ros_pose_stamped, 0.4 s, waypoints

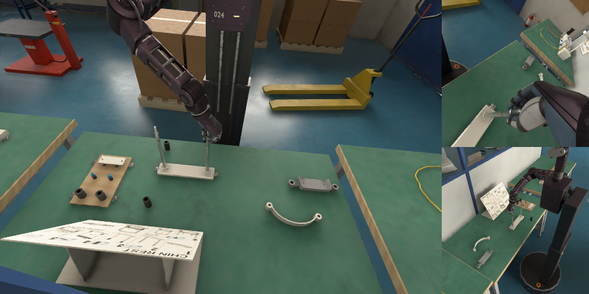R 431 -7 231, 1 -26 -97, -6 96 -26, 6, tips 12 29 104, 20 49 105, 5 47 104, -8 36 48, -19 35 43. Base. Camera 937 88 741, -68 -6 -73, -15 99 6
pose: {position: {x: 0.4312, y: -0.0073, z: 0.2305}, orientation: {x: -0.033, y: 0.991, z: -0.129, w: 0.002}}
gripper: {position: 0.0062}
thumb: {thumb_x: 0.0117, thumb_y: 0.0290, thumb_z: 0.1042}
index: {index_x: 0.0205, index_y: 0.0488, index_z: 0.1051}
middle: {middle_x: 0.0051, middle_y: 0.0467, middle_z: 0.1043}
ring: {ring_x: -0.0081, ring_y: 0.0360, ring_z: 0.0477}
little: {little_x: -0.0186, little_y: 0.0351, little_z: 0.0432}
base: {forward: 0.0000, left: 0.0000, turn_left: 0.000}

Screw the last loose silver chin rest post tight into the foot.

pose: {position: {x: 0.4299, y: -0.0073, z: 0.2302}, orientation: {x: -0.037, y: 0.991, z: -0.129, w: 0.004}}
gripper: {position: 0.0159}
thumb: {thumb_x: 0.0118, thumb_y: 0.0228, thumb_z: 0.1041}
index: {index_x: 0.0206, index_y: 0.0548, index_z: 0.1048}
middle: {middle_x: 0.0052, middle_y: 0.0532, middle_z: 0.1044}
little: {little_x: -0.0179, little_y: 0.0343, little_z: 0.0429}
base: {forward: -0.0001, left: 0.0000, turn_left: 0.000}
